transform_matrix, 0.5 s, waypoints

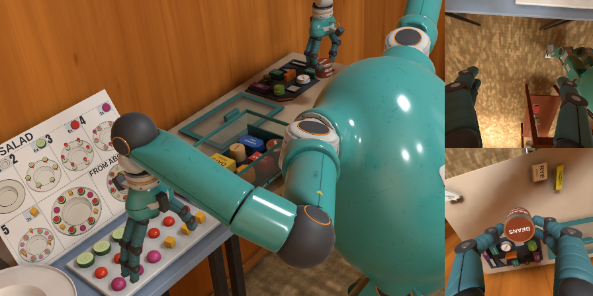R 381 -334 156, -1 0 -100, 20 98 0, 44, tips 0 -31 145, 12 30 147, -12 30 146. L 104 577 254, 0 0 -100, -1 -100 0, 126, tips 0 75 145, 12 -74 147, -12 -74 147. Base. Camera -556 1028 960, 60 -58 -55, -74 -66 -12
right matrix: -0.980 0.198 -0.006 0.381 0.198 0.980 0.004 -0.334 0.006 0.002 -1.000 0.156; gripper: 0.044; thumb: 0.000 -0.031 0.145; index: 0.012 0.030 0.147; middle: -0.012 0.030 0.146
left matrix: 1.000 -0.008 -0.004 0.104 -0.008 -1.000 -0.003 0.577 -0.004 0.003 -1.000 0.254; gripper: 0.126; thumb: 0.000 0.075 0.145; index: 0.012 -0.074 0.147; middle: -0.012 -0.074 0.147
base: 0.000 0.000 0.000

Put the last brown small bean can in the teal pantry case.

right matrix: -0.846 0.532 -0.018 0.366 0.531 0.846 0.041 -0.235 0.037 0.025 -0.999 0.179; gripper: 0.030; thumb: 0.000 -0.019 0.142; index: 0.012 0.020 0.144; middle: -0.012 0.021 0.145
left matrix: 1.000 -0.008 -0.004 0.105 -0.008 -1.000 -0.004 0.577 -0.004 0.004 -1.000 0.254
